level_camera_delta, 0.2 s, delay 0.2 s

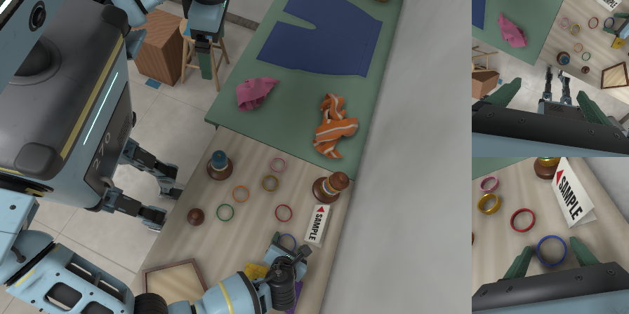R 198 824 48, 32 77 55, 86 1 -51, 75. L -33 383 398, 0 100 0, -18 0 -98, 110. Base. Camera 1641, 3 92 39, 100 -4 0

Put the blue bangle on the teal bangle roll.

R500500500500500500477 L500500500 B500500500
